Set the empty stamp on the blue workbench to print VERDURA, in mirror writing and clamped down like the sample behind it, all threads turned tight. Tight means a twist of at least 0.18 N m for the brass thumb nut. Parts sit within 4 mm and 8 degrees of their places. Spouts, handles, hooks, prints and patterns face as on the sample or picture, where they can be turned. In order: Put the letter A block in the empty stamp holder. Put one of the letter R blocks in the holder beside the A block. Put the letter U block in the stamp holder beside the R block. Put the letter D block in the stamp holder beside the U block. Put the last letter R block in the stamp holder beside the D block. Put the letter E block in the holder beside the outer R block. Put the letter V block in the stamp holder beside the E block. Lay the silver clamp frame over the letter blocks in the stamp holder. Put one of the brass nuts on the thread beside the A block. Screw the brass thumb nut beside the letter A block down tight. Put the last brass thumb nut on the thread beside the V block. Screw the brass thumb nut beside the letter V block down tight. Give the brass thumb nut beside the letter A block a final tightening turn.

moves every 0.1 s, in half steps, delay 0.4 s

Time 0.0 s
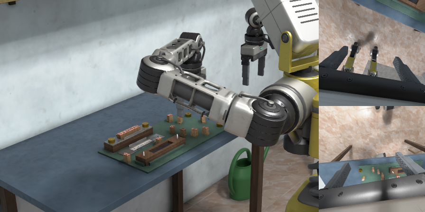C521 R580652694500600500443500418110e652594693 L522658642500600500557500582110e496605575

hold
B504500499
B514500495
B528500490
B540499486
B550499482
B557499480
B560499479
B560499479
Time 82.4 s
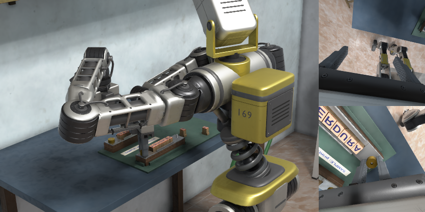C521 R482712676500600500536500407024e538640718 L456658609500600500568500574110e451620539

R500500500500608500500
R500500500500608500500
R500500500502608501500
R501498498502608501500
R500500500500608500500
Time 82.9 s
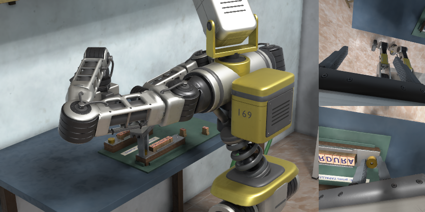C521 R482712676500600500454500411024e539643718 L456658609500600500568500574110e451620539

R500500500500610500500
R500498500500610500500
R500498500502608501500e505524494
R500500500502608501500
R500500500500608500500
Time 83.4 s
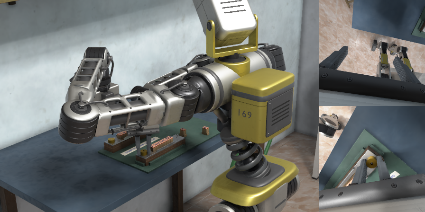C521 R482712676500600500400500493024e540647718 L456658609500600500568500574110e451620539

R500498500500608500500
R501498498500608500500
R500498500503608499500
R500500500501608498500
R500500500500608500500
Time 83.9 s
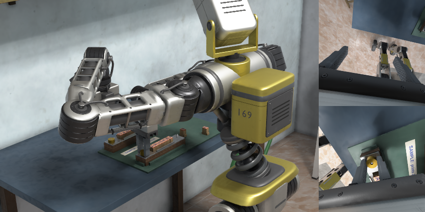C521 R482712676500600500443500582024e542653716 L456658609500600500568500574110e451620539

R502498501502608501500
R501498498501608498500
R500498500501608498500
R500498500501608498500
R501498498502608501500e505530480
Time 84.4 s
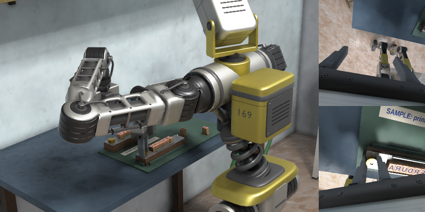C521 R482712676500600499540501592024e543659714 L456658609500600500568500574110e451620539

R501498498502608501500
R500500500501608498500
R500500500499608497500
R500498500500582500500
R503498499502540501500
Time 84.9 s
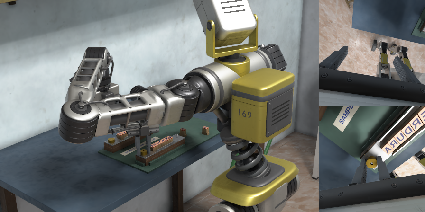C521 R482712676500600500599500514024e545666710 L456658609500600500568500574110e451620539

R502498501501510498500
hold
hold
R501498498501492498510
R501498498501454498508
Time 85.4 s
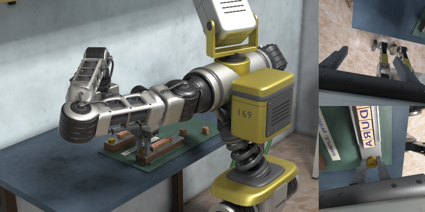C521 R482712676499600500579501439024e546672706 L456658609500600500568500574110e451620539

R501498498501414498500
R502498501501394498500
R502498501501390498500
R502498501501392498500
R500500500500392500500
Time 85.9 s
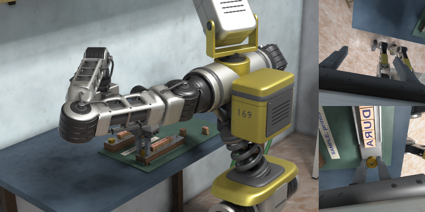C521 R482712676500600499583500445024e546670707 L456658609500600500568500574110e451620539

R500500500500392500500
R500500500500392500500
R500500500500392500500
R500500500501392498500
R500500500501392498500
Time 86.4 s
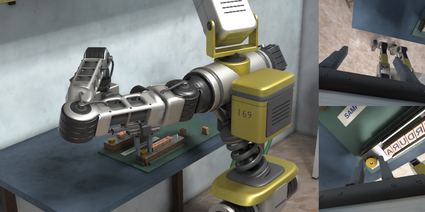C521 R482712676500600500587500549032e544663712 L456658609500600500568500574110e451620539

R498500499498392499500
R499500502498392499500e497486505
R499500502500392500500
R500500500500390500500
R500498500500390500500
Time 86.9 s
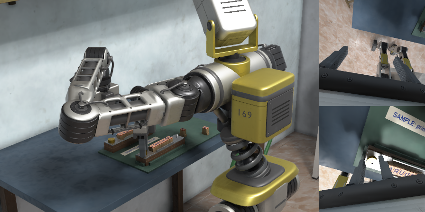C521 R482712676500600501504499600032e542656715 L456658609500600500568500574110e451620539

R500500500500392500500
R500500500500392500500
R500500500500392500500
R500500500499392497500
R500500500501392498500
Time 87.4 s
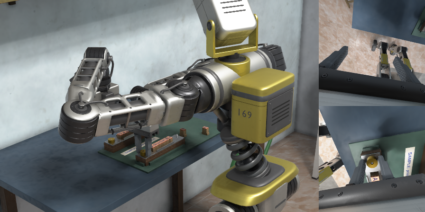C521 R482712676500600500416500554032e541650717 L456658609500600500568500574110e451620539

R500500500500392500500
R500500500500390500500
R500500500500390500500
R501500498501392498500
R500498500501392498500
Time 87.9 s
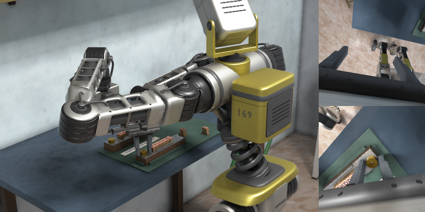C521 R482712676500600500410500457032e539645718 L456658609500600500568500574110e451620539

R500500500499392497500
R500500500498398499500
R500500500500436500500
hold
hold
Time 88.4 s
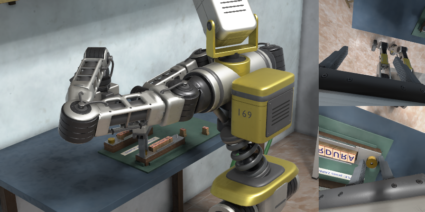C521 R482712676500600500491500400032e538641718 L456658609500600500568500574110e451620539

R500500500500500500500
hold
R500500500500500500468
hold
hold
hold
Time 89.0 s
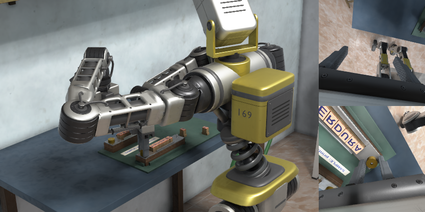C521 R482712676500600500539500408032e538640718 L456658609500600500568500574110e451620539

R500500500500508500500
R500500500500546500500
R500500500500586500500
R500500500499604502500
R500500500499608502500e506518501
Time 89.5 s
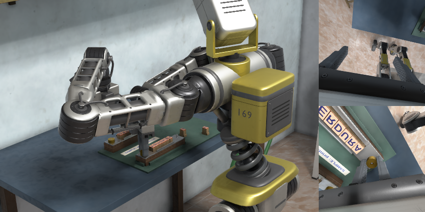C521 R482712676500600500539500408024e538640718 L456658609500600500568500574110e451620539

R500500500500610500500
R500500500500610500500
R500500500502608501500
R500500500502608501500
R500500500502610501500
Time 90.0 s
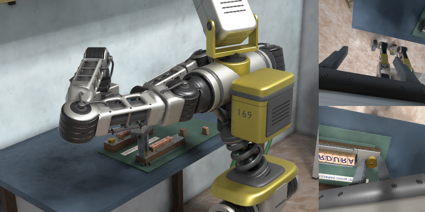C521 R482712676500600500456500410024e539643718 L456658609500600500568500574110e451620539

R500500500502610501500
R500500500500608500500
R500500500500608500500
R502500501502608501500e505524494
R502500501503608499500
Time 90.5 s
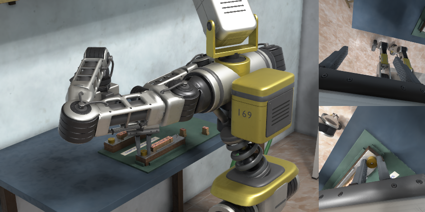C521 R482712676500600500400500491024e540646718 L456658609500600500568500574110e451620539

R500500500501608498500
R500500500501610498500
R500498500500610500500
R500498500500608500500
R503498499501608498500
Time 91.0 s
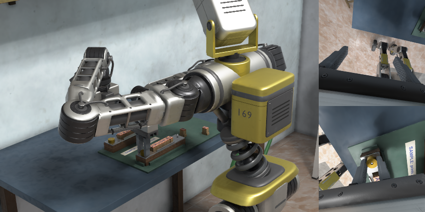C521 R482712676499600500441500581024e541652717 L456658609500600500568500574110e451620539

R501498498501608498500
R501498498501608498500
R501498498501608498500
R501498498501608498500
R501500498500608500500
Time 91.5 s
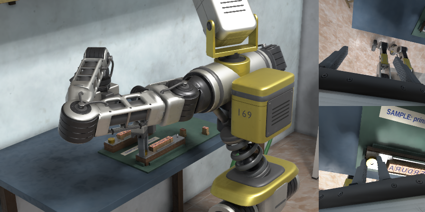C521 R482712676500600500539501592024e543658715 L456658609500600500568500574110e451620539

R501500498500610500500e505530480
R501498498501610498500
R501498498500608500500
R501498498500600500500
R501498498500562500500
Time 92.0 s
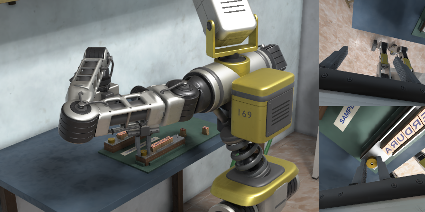C521 R482712676499600500599501515024e544664712 L456658609500600500568500574110e451620539

R501498498498522499500
hold
hold
R501498498501456498510
R501498498501412498509
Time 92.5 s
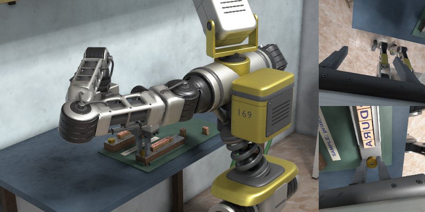C521 R482712676499600500580501440024e546671707 L456658609500600500568500574110e451620539

R500500500500396500500
R501502503498396499500
R501500503500396500500
R499500502500396500500
R500500500501396498500
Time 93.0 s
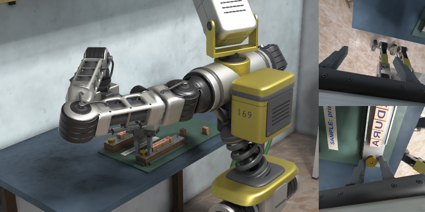C521 R482712676500600500597500477033e545668708 L456658609500600500568500574110e451620539

R500500500501396498500
R500500500500396500500
R500500500498396499500
R500500500498396499500e497484507
R500500500500396500500
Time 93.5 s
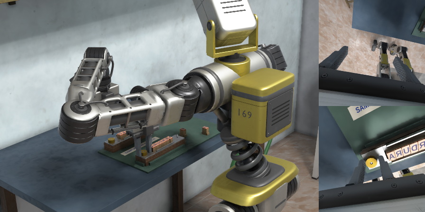C521 R482712676500600501573499569033e543661713 L456658609500600500568500574110e451620539

R500500500500396500500
R500498500500396500500
R499500502500396500500
R500500500500396500500
R500500500501396498500
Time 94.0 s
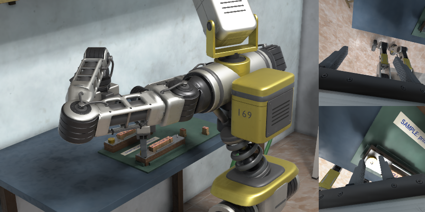C521 R482712676500600500483500598033e542655715 L456658609500600500568500574110e451620539

R500500500499396497500
R500500500498396499500
R500500500500404500500
R500498500500440500500
R500500500500478500500
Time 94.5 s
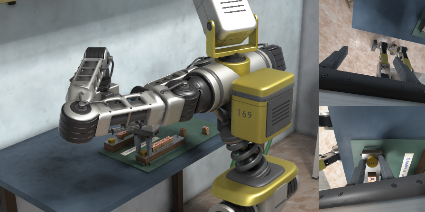C521 R482712676500600501408500540033e540649717 L456658609500600500568500574110e451620539

hold
R500500500
R500500500500500500467
hold
hold
